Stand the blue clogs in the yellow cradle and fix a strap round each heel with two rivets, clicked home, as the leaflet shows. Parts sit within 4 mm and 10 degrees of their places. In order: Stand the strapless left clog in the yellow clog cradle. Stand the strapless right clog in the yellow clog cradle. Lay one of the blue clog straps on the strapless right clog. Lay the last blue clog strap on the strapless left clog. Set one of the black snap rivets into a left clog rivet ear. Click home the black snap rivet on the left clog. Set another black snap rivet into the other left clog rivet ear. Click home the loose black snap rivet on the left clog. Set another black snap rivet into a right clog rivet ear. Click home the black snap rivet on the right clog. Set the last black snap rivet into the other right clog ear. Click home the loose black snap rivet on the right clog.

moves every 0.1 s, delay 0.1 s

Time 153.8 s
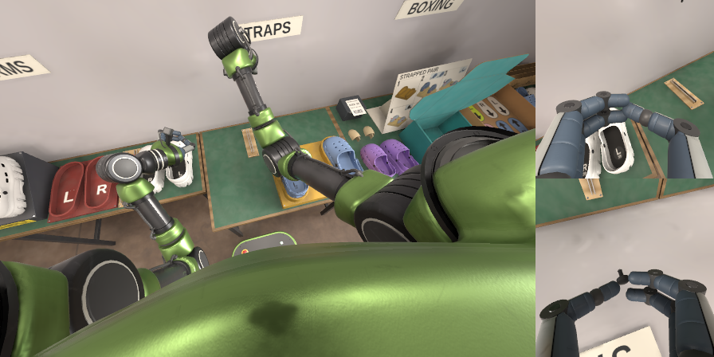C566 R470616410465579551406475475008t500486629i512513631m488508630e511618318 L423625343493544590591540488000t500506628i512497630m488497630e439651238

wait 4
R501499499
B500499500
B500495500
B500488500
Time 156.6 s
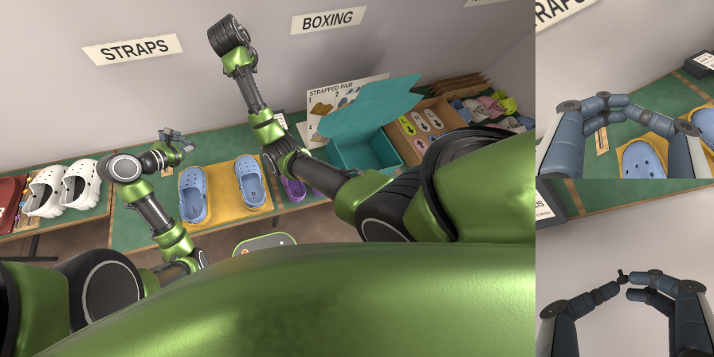C566 R470616410465579551406475475008t500486629i512513631m488508630e511618318 L423625343493544589591540488000t500506628i512497630m488497630e439651237

B500444499
B500449500
B500455500
B500461500
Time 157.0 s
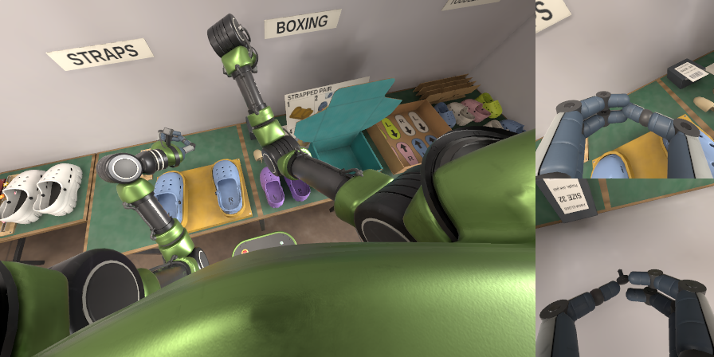C566 R470616410465579551406475475008t500486629i512513631m488508630e510618318 L423625343493544590591540488000t500506628i512497630m488497630e439651237

B500467499
B500473500
B500479500
B500486500
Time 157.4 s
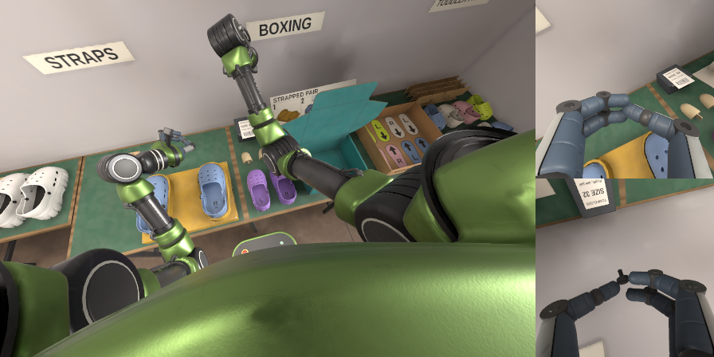C566 R470616410465579551406475475008t500486629i512513631m488508630e510618318 L423625343493544589591540488000t500506628i512497630m488497630e439651237

hold
hold
hold
hold
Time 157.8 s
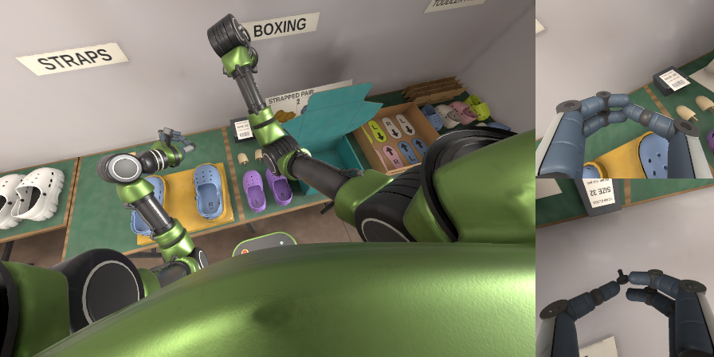C566 R470616410465579551406475475008t500486629i512513631m488508630e510618318 L423625343493544589591540488000t500506628i512497630m488497630e438651237

hold
hold
hold
hold
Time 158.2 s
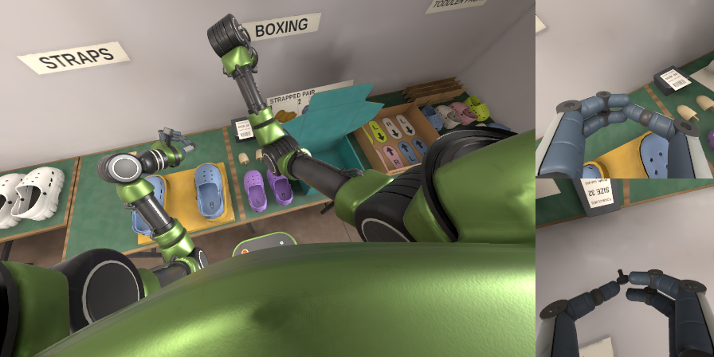C566 R470616410465579551406475475008t500486629i512513631m488508630e511618318 L423625343493544590591540488000t500506628i512497630m488497630e440651238

hold
hold
hold
hold
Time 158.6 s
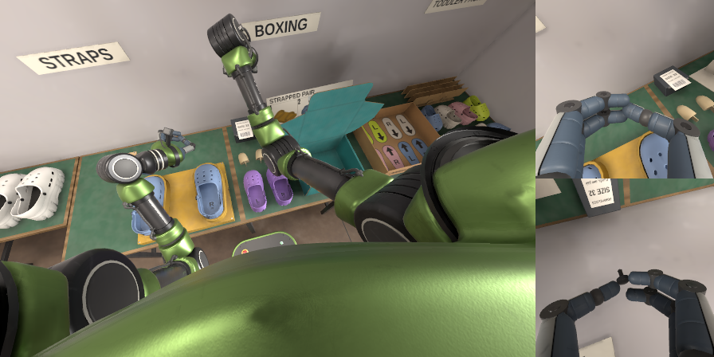C566 R470616410465579551406475475008t500486629i512513631m488508630e511618318 L423625343493544590591540488000t500506628i512497630m488497630e440651238

hold
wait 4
R496507488502503505500
R491516475504507510500
R485526460505511517500
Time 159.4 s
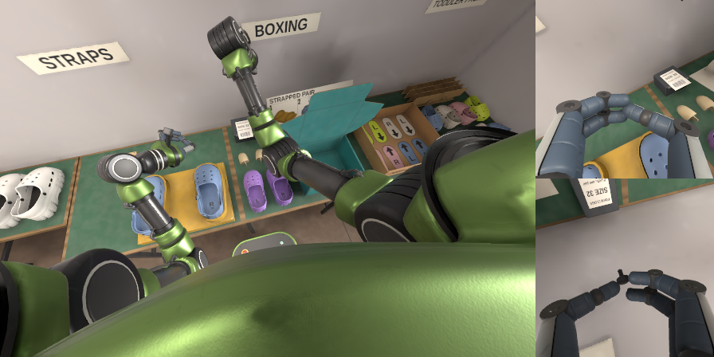C566 R469617408464577553407472477008t500486629i512513631m488508630e511619317 L423625343493544590591540488000t500506628i512497630m488497630e439651237

R482531451505514521500
R482535444503515525500
R483537440500515527500
R487538438495514529500
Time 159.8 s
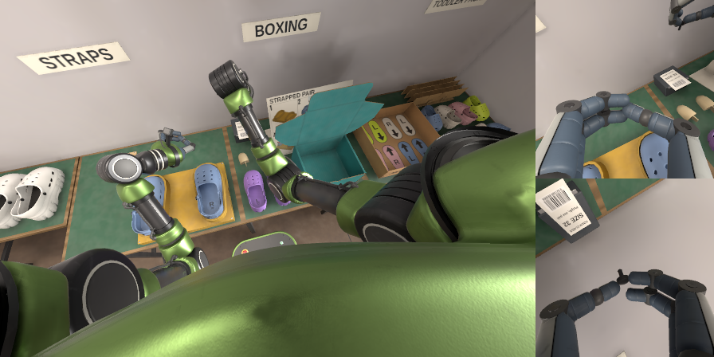C566 R463628391455563564415449490008t500486629i512513631m488508630e516633302 L423625343493544590591540488000t500506628i512497630m488497630e440651238

R491538437490512530500
R496537436485510531500
R500536436480508530500
R503536436476507530500
